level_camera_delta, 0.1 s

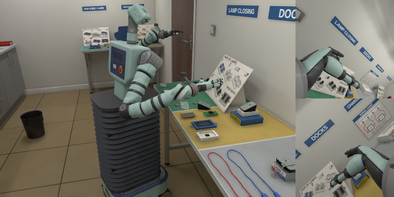R 301 380 1130, 50 -4 87, 87 -5 -50, 81, tips 13 -10 103, 18 89 104, 3 90 105. L 192 219 1708, 34 -3 -94, -94 6 -34, 61, tips 13 11 103, 13 -89 104, 5 -37 63. Base. Camera 652, -2 38 92, 100 4 0

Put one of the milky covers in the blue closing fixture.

R500500500500500500500 L501500500500500500499t500500500i501500500m500501500 B481441509
